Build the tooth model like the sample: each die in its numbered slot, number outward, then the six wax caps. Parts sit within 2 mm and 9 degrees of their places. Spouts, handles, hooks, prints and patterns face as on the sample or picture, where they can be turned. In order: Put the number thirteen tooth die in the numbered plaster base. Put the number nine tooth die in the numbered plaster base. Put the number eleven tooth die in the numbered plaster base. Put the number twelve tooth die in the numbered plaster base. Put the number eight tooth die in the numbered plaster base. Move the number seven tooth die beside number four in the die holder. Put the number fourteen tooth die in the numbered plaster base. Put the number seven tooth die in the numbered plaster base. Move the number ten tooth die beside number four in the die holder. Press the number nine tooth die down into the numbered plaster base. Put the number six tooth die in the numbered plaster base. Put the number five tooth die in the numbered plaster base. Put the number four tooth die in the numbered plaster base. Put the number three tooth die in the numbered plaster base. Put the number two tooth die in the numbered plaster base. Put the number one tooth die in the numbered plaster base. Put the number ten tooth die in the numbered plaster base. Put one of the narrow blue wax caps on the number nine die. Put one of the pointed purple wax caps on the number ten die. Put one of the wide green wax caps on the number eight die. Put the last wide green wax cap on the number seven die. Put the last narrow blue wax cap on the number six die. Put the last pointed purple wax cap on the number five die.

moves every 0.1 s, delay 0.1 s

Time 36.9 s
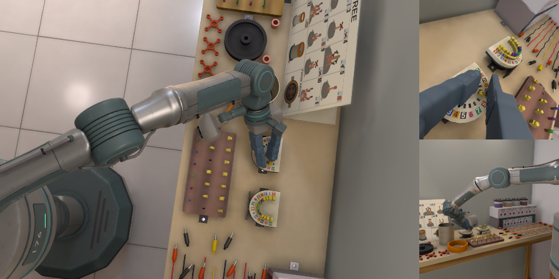C582 R542811280517567428411479460015e457721286

R497494498500500499500
R497490498
R497488499498499498500
R496488499497498495500
R492491499496498494500
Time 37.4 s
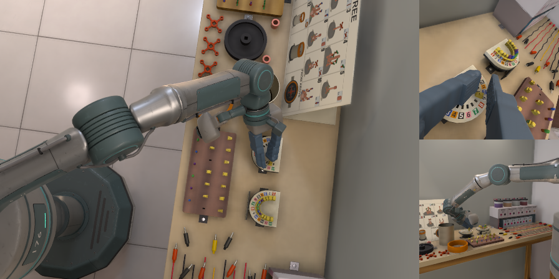C582 R542808279519566427411480459015e457717287

R489493498496499495500
R489497497497499496500
R493499497
R496502498499500500500
R499504499
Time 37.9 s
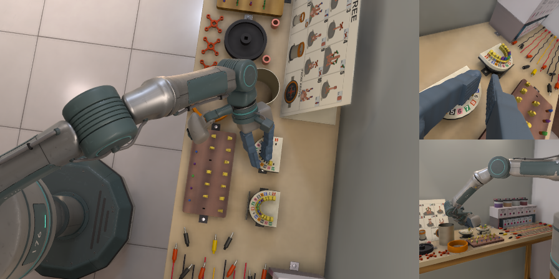C582 R538806279526560424411486458015e455709289

R499505500
R498507499
R497507498
R498505498
hold
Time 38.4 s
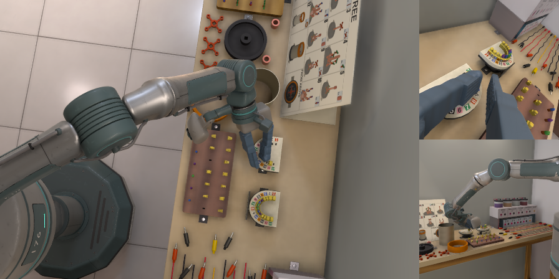C582 R538808279526559424410485458013e455712289

hold
hold
R500500499
R499497498500501500500
R494492495501506501500
R489488491501512501500
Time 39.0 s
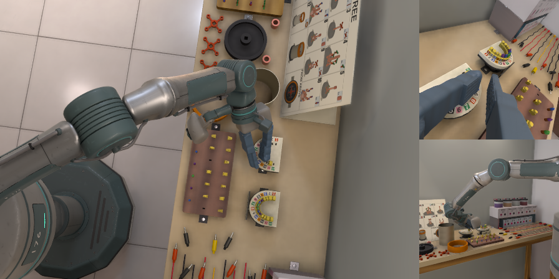C582 R537808278524560423410485460015e455712289

R479490483501516501500
R470495477501517501500
R464501472501518501500
R462507471501519501500
R465514474501518501500
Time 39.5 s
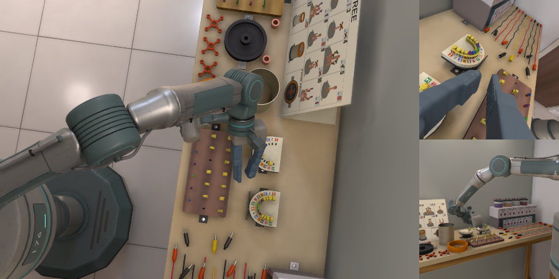C582 R524806268500561421402484488015e457707285

R472517480501517501500
R482518488501514501500
R490515494501510501500
R495508498500505501500
R497502498500502500500
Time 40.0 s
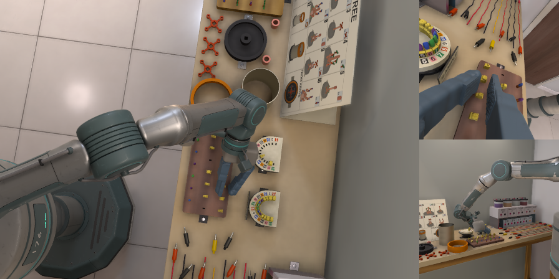C582 R514815260479562424402482512015e461712279

hold
hold
R499502499
R499506499
R499508499
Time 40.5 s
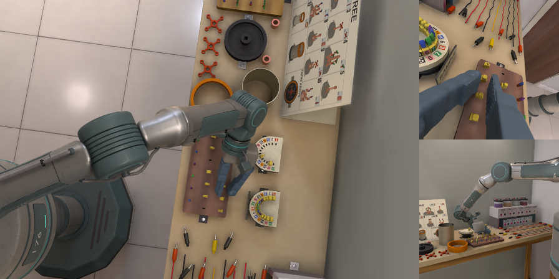C582 R514816260479562425402482513015e461714279

R499506499
R499504499
R499502499
hold
R499499499
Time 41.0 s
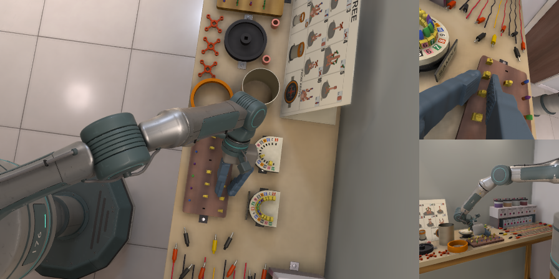C582 R514819260479562425402482513015e461718279

R499499499500500500494
hold
R499500499
hold
hold
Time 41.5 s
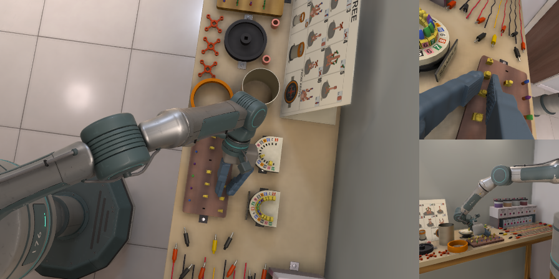C582 R514819260479562424402482513011e461718279

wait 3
R499498499
R499495499
R499491498
R499487499500499499500
R501485500500494499500
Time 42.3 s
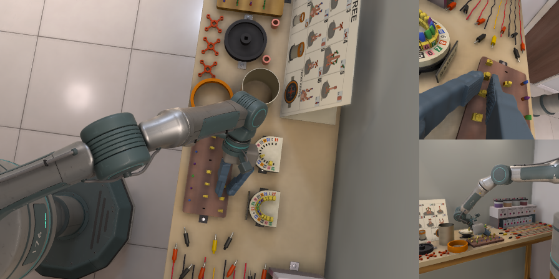C582 R514818260479562424402482513011e461717279

R504483501500488500500
R509482503500484500500
R514482506500482499500
R519483509500481499500
R522485511500481500500
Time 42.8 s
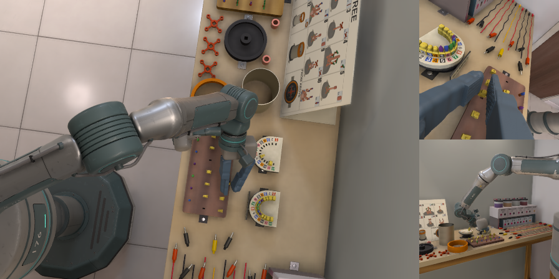C582 R519810262497562422402483491011e458704282

R524488513500481500500
R525490514500481499500
R527491514500482499500
R526494514500482499500
R525497513500481499500
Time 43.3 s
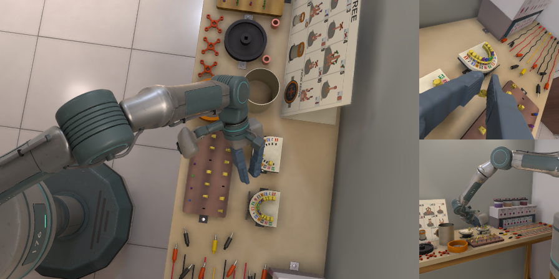C582 R532804269524562425411484457011e456698285

R523498513500481499500
R519501512501481499500
R516503510501481499500
R511504506500483499500
R507505503500485499500
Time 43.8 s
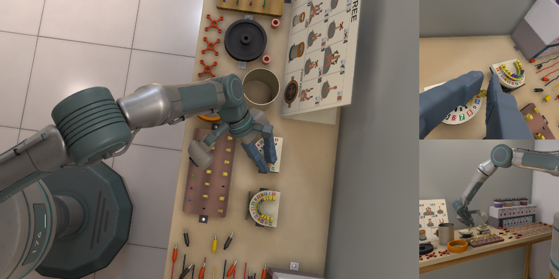C582 R545805277549562439431485429011e455695285

R503503501500491500500
hold
hold
hold
R498501499501501499500
R498504499501501498500
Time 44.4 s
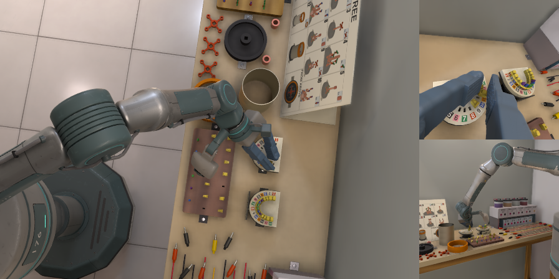C582 R547807278557562446442485420011e455693284

R498505499
R499503499
R499502499
R498501499
R498501499
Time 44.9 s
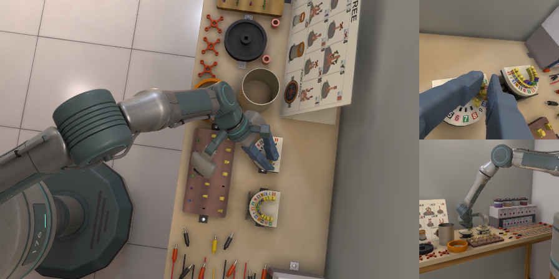C582 R547809278558561446441486421011e455696284

R499501499
R499501499
hold
hold
R499501499
R498503499
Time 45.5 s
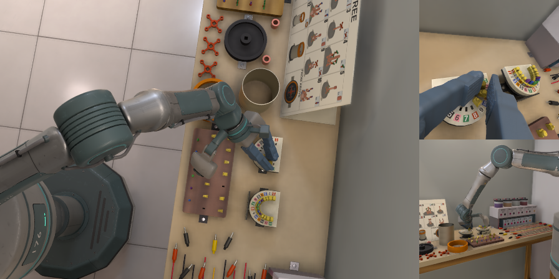C582 R547810278558561446441486421011e456696284

hold
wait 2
R498500498
R498499498500500500504
hold
R498498498
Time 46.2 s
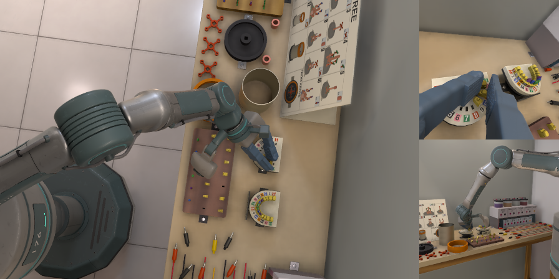C582 R547811278558561446441486421011e456697284

hold
R498496499
R498492499
R499488498
R498487498
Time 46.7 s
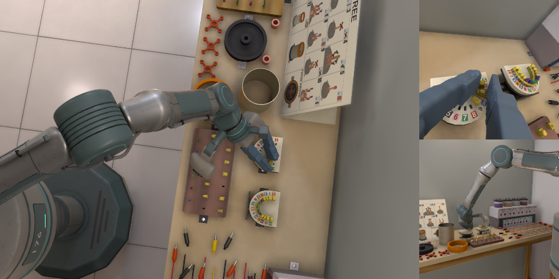C582 R546810278558561446441486421015e455696284

R496489497499500500500
R493492495
R491496493499499499500
R493499493
R496501496
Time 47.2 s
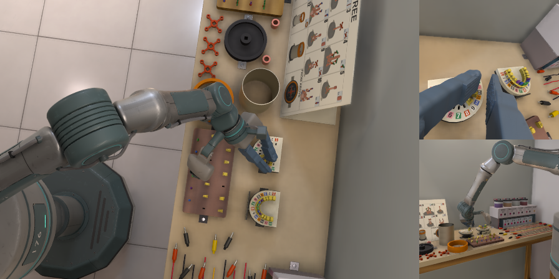C582 R544806276559560446441486420015e454691283

R499503499
R499505500
R498506500
R498507499
R499506499
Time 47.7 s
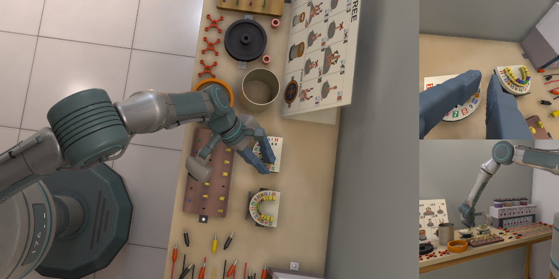C582 R544807275559560446441486420015e455692284

hold
hold
R498500498
R497496497499501501500
R495493496499507500500
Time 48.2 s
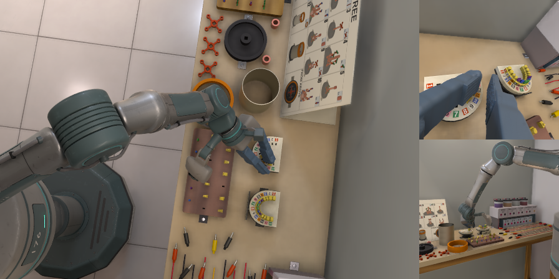C582 R544808275559560446441486420015e455692284

R491491496499512499500
R485491495499516499500
R479492492499518499500
R474494490499518499500
R469497489499518499500
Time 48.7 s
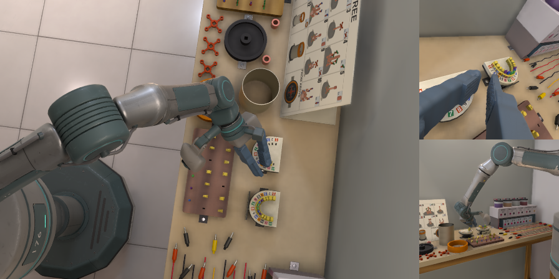C582 R538804273546558433425485436015e454694286

R466499489498519499500
R465501488498519499500
R464503488499519499500
R464505488499519499500
R465508489499519499500
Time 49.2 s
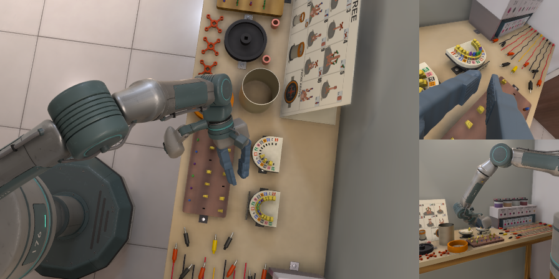C582 R521805267522556420407486465015e454695288

R468510490498518499500
R472511491498518499500
R477513493499518499500
R484513495499517499500
R489512497499515500500
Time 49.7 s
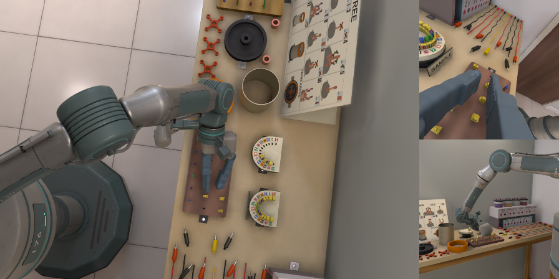C582 R505811262494553416401488499015e456703287

R494507499500509500500
hold
hold
R499499499
hold
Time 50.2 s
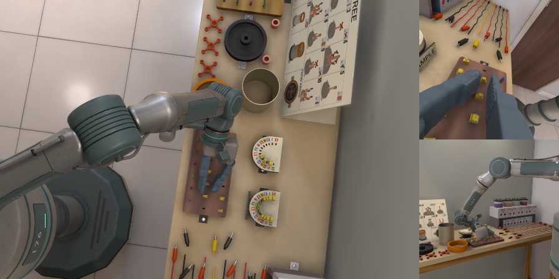C582 R503815262482553417402488513015e457709285

R499503499
R499506499
R499507499
R499506499
R499504499
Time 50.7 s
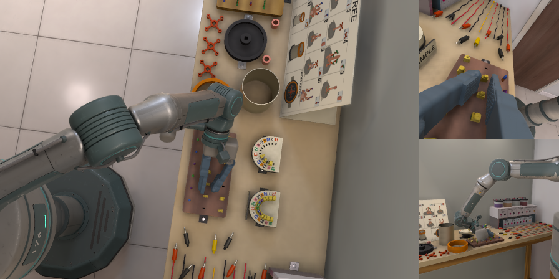C582 R503817262483553417402488513015e458712285

R500503499
hold
hold
hold
R498499499500500500494
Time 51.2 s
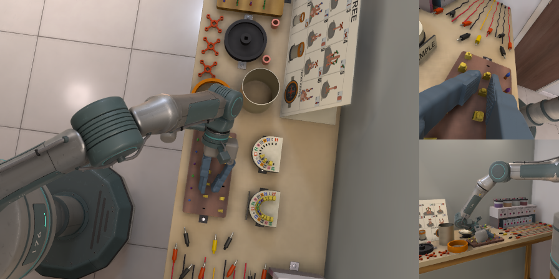C582 R503819262483553417402488513015e458714285

hold
hold
hold
hold
hold
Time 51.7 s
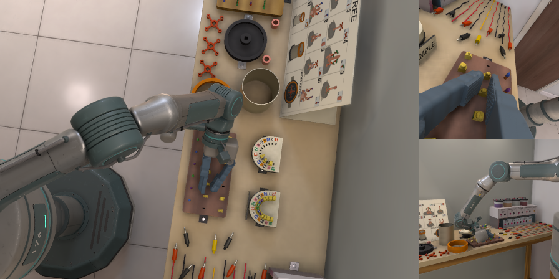C582 R503819262483553417402488513012e458714285

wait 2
R499497499
R499495499
R499491499
R499488499500499500500
R500483499500497499500
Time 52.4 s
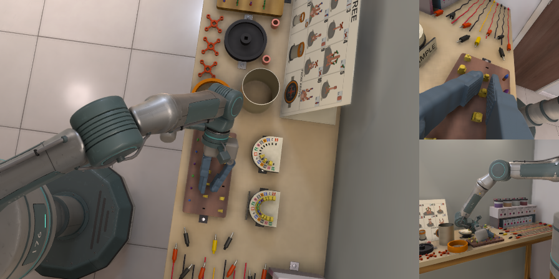C582 R503817262483553417402488513012e458713285

R501477499500494499500
R505469500500490500500
R509463502500486500500
R515460504501483499500
R520460505501482499500
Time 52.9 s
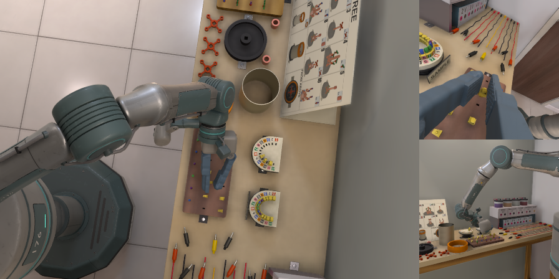C582 R507802262499553415401489495012e455697286

R525464506500482499500
R529471508500481499500
R532478510500480499500
R533483511500481499500
R534491511500481499500
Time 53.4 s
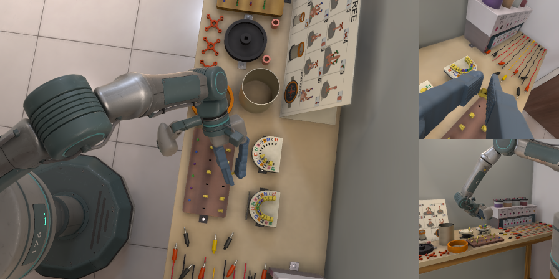C582 R520788267526554420407491463012e449681286

R534498511500480499500
R533505510500480499500
R531511510500480499500
R528518510501480498500
R524524509501480498500
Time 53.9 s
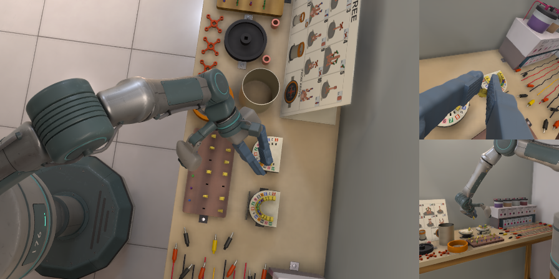C582 R541789274556553437429491430012e450681285

R518529506501481499500
R512532504501483499500
R506528503501487499500
R502521501500491499500
R499511500500495500500
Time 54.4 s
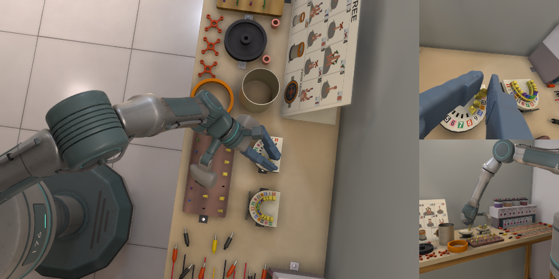C582 R548804278573553456452493412012e455689282

hold
hold
R499502499502499500500
R499505499
R499505498
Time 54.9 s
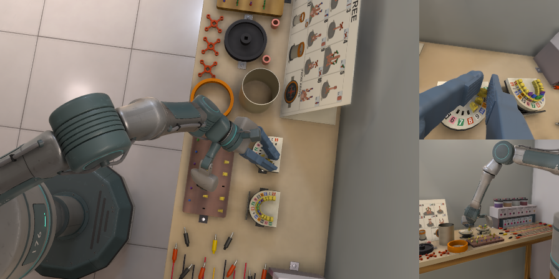C582 R548807278574553459455494411012e456691282

R499503499501500499500
R499502499
R499501499500500500500
R499501499
R498502499
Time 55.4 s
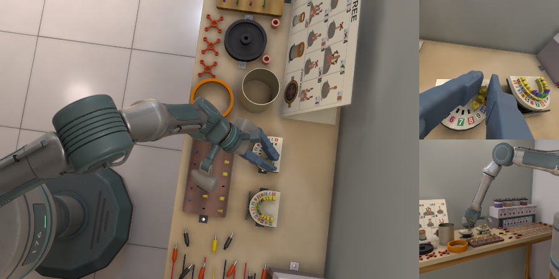C582 R549810278574554460456495410012e456693281

hold
R499501499
hold
hold
hold
R498500499500500500504
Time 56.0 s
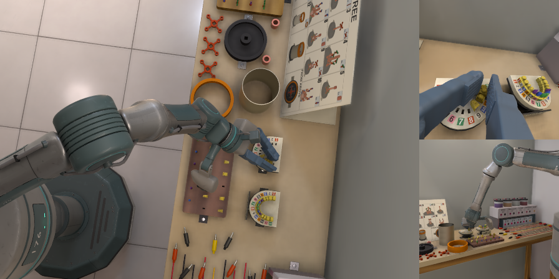C582 R549810278574554460456495411012e456694282

hold
R499499499
R499496498
R498492497
R498489498500500501500
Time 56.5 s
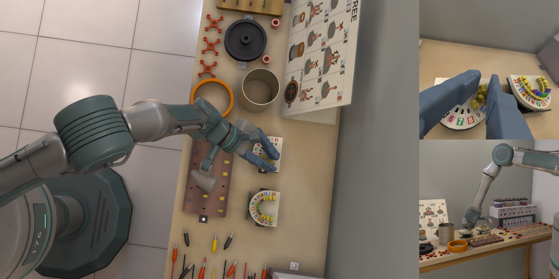C582 R548810277574554460456495411016e456694281

R498487498499500504500
R498487497498501506500
R496490495497501506500
R494495493497500506500
R493499492498500505500
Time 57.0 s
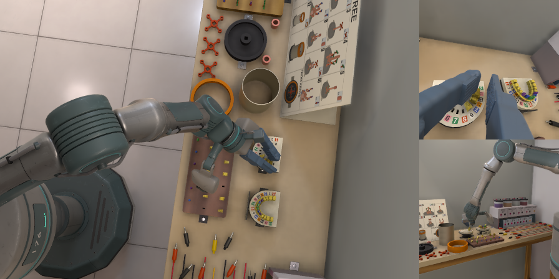C582 R547805276570558458456488411016e455688280

R496500494
R497502497
R498503499
R499504500
R499505500
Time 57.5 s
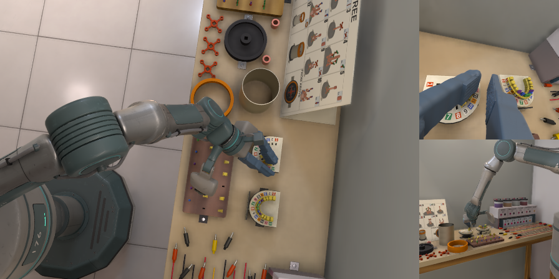C582 R546806274568560457456485411015e455687279

R499506500
R498507499
R498506499
hold
hold
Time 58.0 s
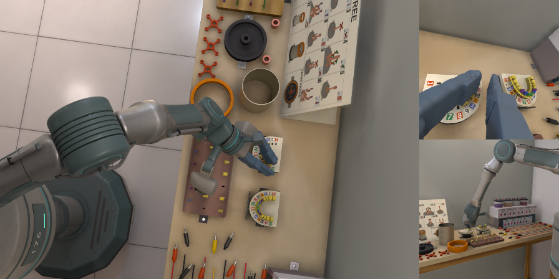C582 R546808275568560457456486411014e456689280

R498500498
R498497498500499502500
R499495499500496505500
R499494500500492508500
R498494502500488510500
R497496504501486512500
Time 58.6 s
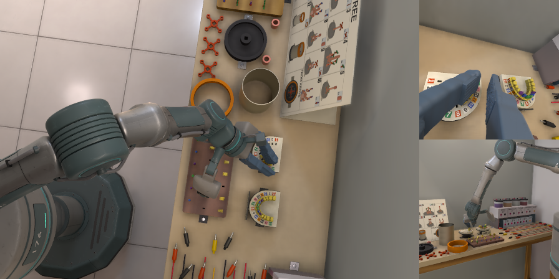C582 R547807275566564461463483409016e455685278

R497497505501486511500
R495498506501485510500
R494498507501484510500
R494497507502484509500
R493498508502484508500
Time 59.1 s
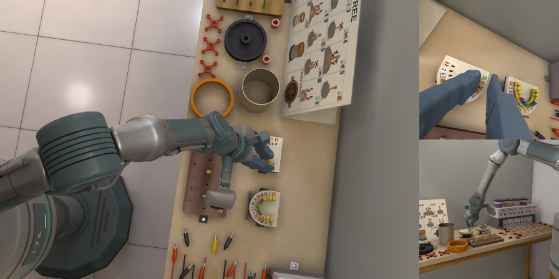C582 R545806278560577479493479402016e455677271

R491499508502484507500
R491499510503484507500
R490500510503483506500
R490500510503483505500
R489501510503483504500
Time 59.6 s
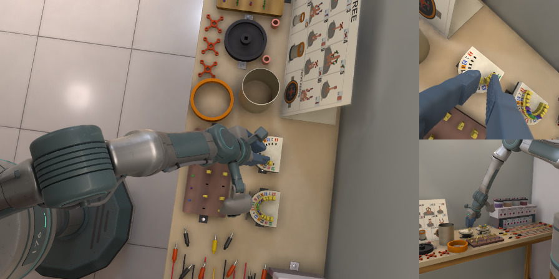C582 R541806284552585500526484405016e454673266

R488501511504482504500
R487502510504482503500
R487502510505483502500
R486502511505483501500
R487503511505483500500
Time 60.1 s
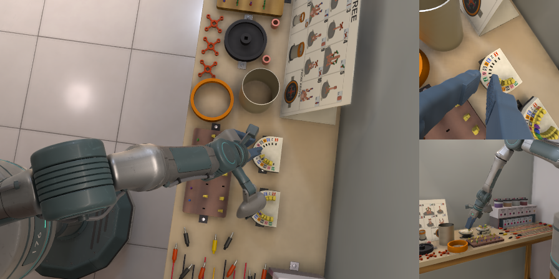C582 R536807290543588522556493418016e455671261

R487503511506482500500
R488503510506482499500
R488502509506483498500
R488502510507484497500
R489503510508484496500
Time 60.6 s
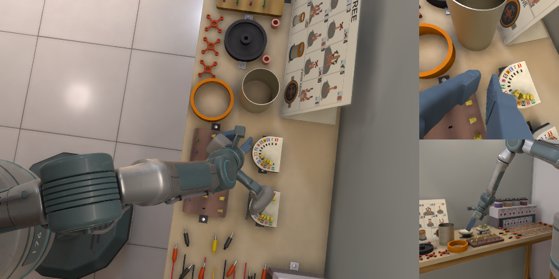C582 R531808295534585541578499437016e457674257

R490504508508484495500
R490504507508484495500
R491504506509485494500
R492503505509486493500
R493504504509487492500
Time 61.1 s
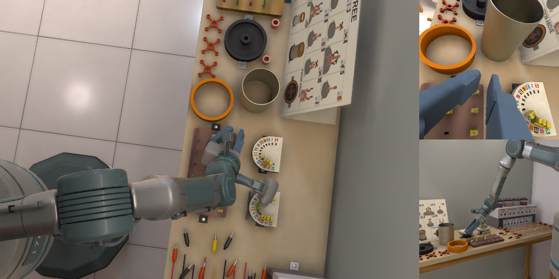C582 R525811301524573563594498466016e461681252

R493504503510488491500
R494504502510489490500
R496504501508491491500
R497502500505495495500
hold
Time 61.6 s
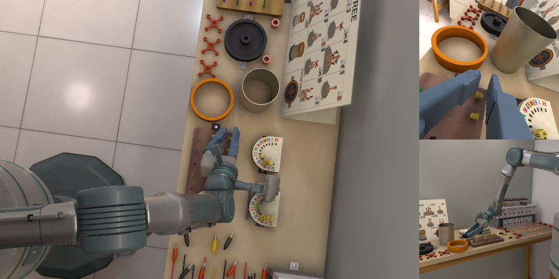C582 R522814302519558579598487486016e466692247

hold
hold
hold
R500499500
hold
hold
